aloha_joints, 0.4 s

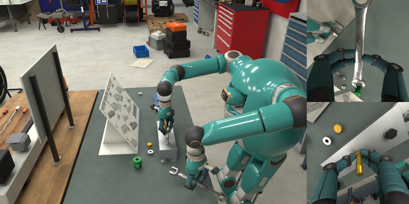R joints 88 27 -59 80 -100 100 22, 487 3 83, 0 1 -100, -69 -73 0, 9, tips 0 -13 145, 12 13 146, -12 14 146. L joints 117 79 -120 89 -58 73 56, 461 376 102, -11 -9 -99, 79 59 -14, 12, tips 0 17 130, 12 -13 131, -12 -12 131. Torso joints 478. Base. Camera 732 1007 830, -16 -86 -49, -98 20 -4
[2.033, 1.385, -2.099, 1.560, -1.005, 1.267, 0.979, 0.10, 0.000, 0.017, 0.130, 0.012, -0.013, 0.131, -0.012, -0.012, 0.131, 1.542, 0.466, -1.035, 1.396, -1.740, 1.740, 0.386, 0.07, 0.000, -0.013, 0.145, 0.012, 0.013, 0.146, -0.012, 0.014, 0.146, 0.478, 0.000, 0.000, 0.000]

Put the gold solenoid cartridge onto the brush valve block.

[2.036, 1.387, -2.098, 1.561, -1.006, 1.268, 0.980, 0.00, 0.000, 0.004, 0.122, 0.012, 0.002, 0.121, -0.012, -0.001, 0.125, 1.535, 0.473, -1.033, 1.404, -1.745, 1.738, 1.265, 0.00, 0.000, -0.003, 0.141, 0.012, 0.005, 0.143, -0.012, 0.006, 0.143, 0.478, 0.000, 0.000, 0.000]
